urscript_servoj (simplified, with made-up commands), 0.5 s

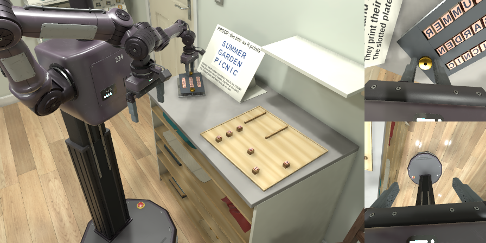R joints 160 21 -114 125 -51 55 -160, 306 -29 426, 0 0 -100, 0 -100 0, 110. L joints 133 132 -84 26 -77 -46 154, -98 753 54, 0 0 -100, -4 -100 0, 33. Torso joints 819. Base. Camera 887 -610 1004, -48 62 -62, 81 59 -4
right: servoj([2.7917, 0.3690, -1.9816, 2.1865, -0.8877, 0.9544, -2.7883])
right: rq_move(0)
left: servoj([2.3157, 2.3050, -1.4577, 0.4518, -1.3463, -0.8023, 2.6907])
left: rq_move(178)
set_torso([0.819])
set_base([0.000, 0.000, 0.0000])

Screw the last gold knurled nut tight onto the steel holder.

right: servoj([2.7885, 0.3676, -1.9817, 2.1882, -0.8860, 0.9499, -2.7857])
left: servoj([2.3758, 2.3359, -1.3620, 0.4835, -1.3251, -0.9359, 2.8749])
left: rq_move(224)
set_torso([0.820])
